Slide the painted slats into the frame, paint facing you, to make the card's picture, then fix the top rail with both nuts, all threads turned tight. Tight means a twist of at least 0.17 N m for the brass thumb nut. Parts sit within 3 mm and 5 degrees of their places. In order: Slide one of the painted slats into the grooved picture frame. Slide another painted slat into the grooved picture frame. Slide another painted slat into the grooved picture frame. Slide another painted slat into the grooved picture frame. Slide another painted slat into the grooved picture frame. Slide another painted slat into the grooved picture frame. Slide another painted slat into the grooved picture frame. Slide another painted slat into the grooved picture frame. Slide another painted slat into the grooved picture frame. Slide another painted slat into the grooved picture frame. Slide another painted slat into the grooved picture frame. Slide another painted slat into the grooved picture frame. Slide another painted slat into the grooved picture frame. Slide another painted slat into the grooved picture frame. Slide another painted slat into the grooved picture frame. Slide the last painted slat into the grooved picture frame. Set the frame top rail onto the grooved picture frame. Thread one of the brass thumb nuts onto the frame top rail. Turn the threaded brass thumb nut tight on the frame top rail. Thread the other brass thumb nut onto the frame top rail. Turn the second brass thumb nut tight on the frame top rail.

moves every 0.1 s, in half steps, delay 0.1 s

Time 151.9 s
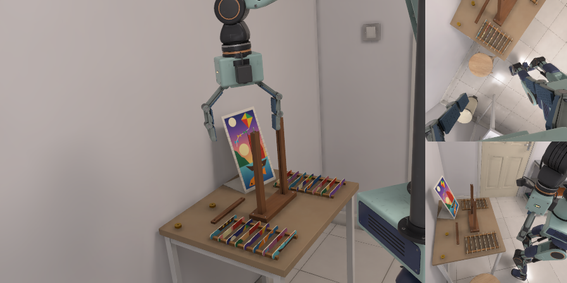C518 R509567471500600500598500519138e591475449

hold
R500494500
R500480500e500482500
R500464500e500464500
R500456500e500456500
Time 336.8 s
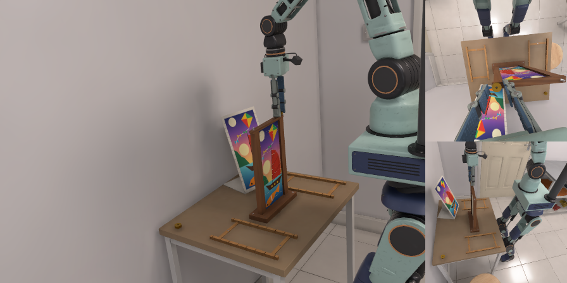C518 R546585587500600499453499412039e595466533

R498474499500492500500
R495452497500486500500
R482450491501476498500
R465466486501466498500
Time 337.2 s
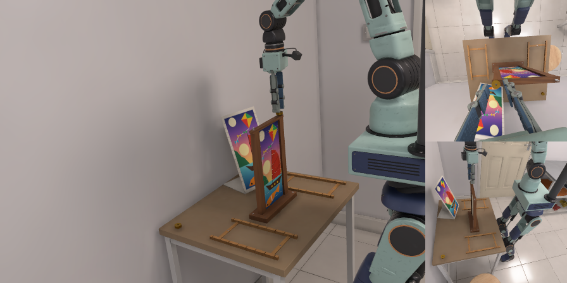C518 R545579587500600500459499409039e597465530

R441488480500454500500e488506514
R421508474498446499500
R412528469498438499500
R407540466500434500500
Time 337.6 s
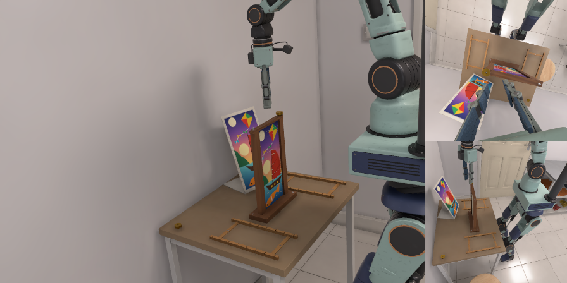C518 R534576583501600500488500401039e594466533

R411548466501434503500
R413552467501434503500
R414556470499434502500
R414560470499432502500
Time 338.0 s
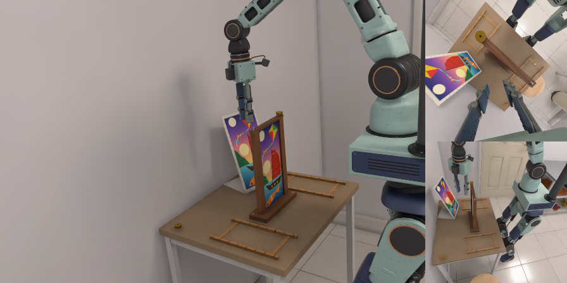C518 R515586576501600500538499407039e582473541

R416562471501432503500
R418564470501432503500e438554535
R421566469501434503500e438560535
R422568472501434503500
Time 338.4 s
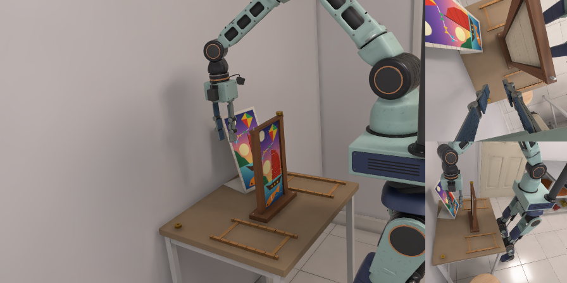C518 R496600570501600499578499438039e568483549

R422566472501434503500
R424568473502434501500
R425572474502434501500
R425574474499432502500
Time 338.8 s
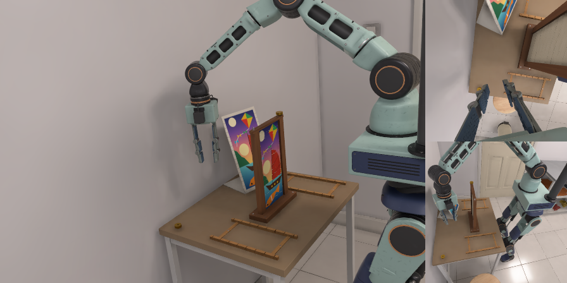C518 R477616563501600500599499490039e550504554

R429574476499432502500
R431578477501432503500
R433580478501434503500e452600493
R434582479501434503500e457606486
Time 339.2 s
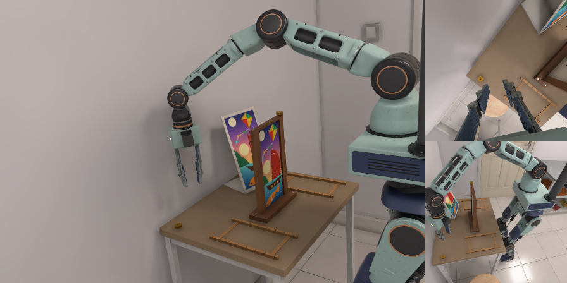C518 R464631558502600500594499534039e540519554

R440586481501434503500
R449588482501436503500
R464578487501446503500
R480560496501460503500
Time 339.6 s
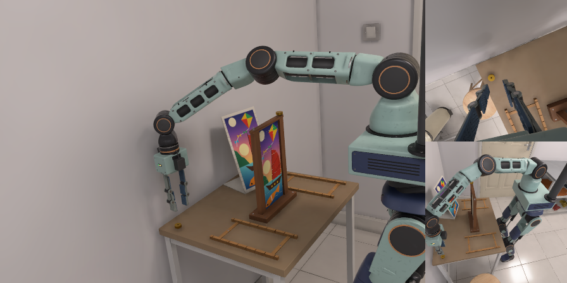C518 R450652553502600500563499578039e529549547

R491530500500480504500
hold
R497498501
R499498502502500501500
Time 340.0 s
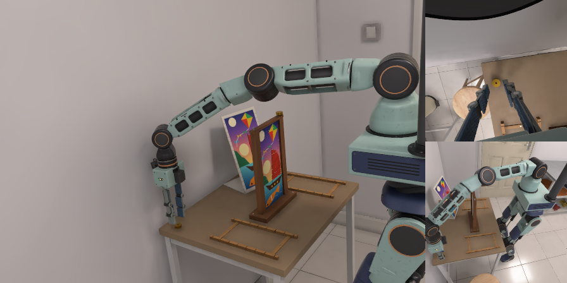C518 R449657553500600500552500585039e529552546

R500504500
R500518500
R499534502500502500500
R497538501
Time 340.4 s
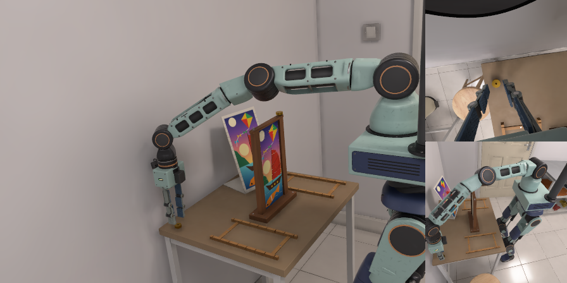C518 R449659553500600500552500586039e529553545

R498532499500502500461
R500518500500500500500
hold
hold
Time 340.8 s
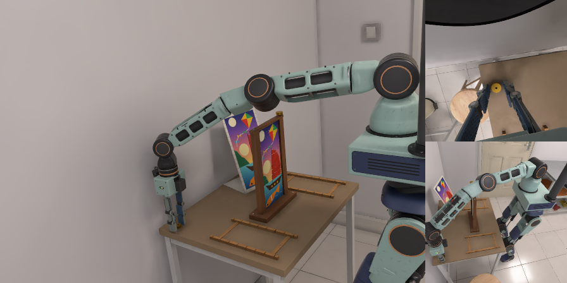C518 R448665553500600500553500585031e528560543

hold
hold
R500496500
R500472500
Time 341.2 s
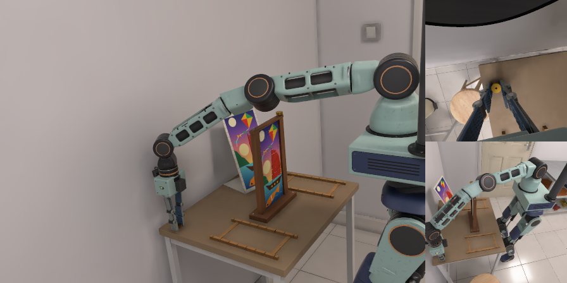C518 R448665553500600500553500585023e528560543

R502446501500496500500
R517426502500470500500
R534422500498440499500e527408551
R549416501499420497500e539404555
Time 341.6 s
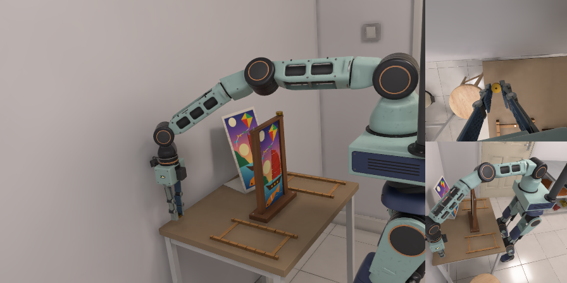C518 R451653553499600501539500592023e530549547

R556412501499410497500e548408555
R561412501499408497500e554414551
R564412503499408497500e559420547
R565414501499408497500e560428541
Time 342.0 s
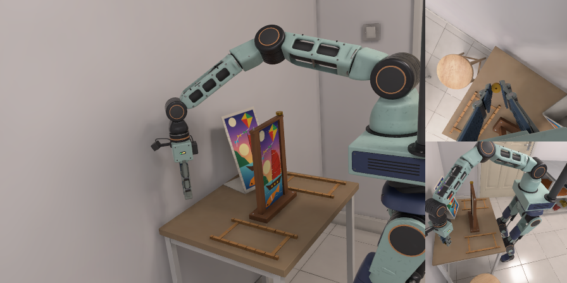C518 R463635553499600500474499597023e540528559

R565418501499408497500e563436536
R565418501499406497500e566440533
R565416501499408497500e567448531
R567418502499408497500e568452529
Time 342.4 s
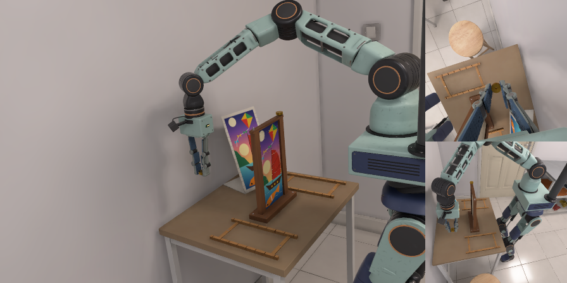C518 R477616553499600500419499558023e555512567

R568420500499408497500e572456527
R570420501499408497500e574462523
R572420502499408497500e576468522
R572420502499406497500e579472522
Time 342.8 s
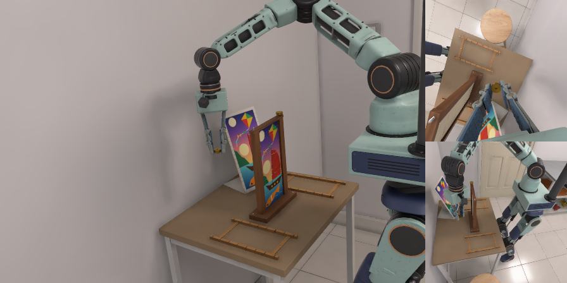C518 R494597553499600500401499485023e575499574

R572424502499408497500e577478521
R577428500499408497500e582484521
R579436501499410497500e579492522
R571454504499424497500e570500521
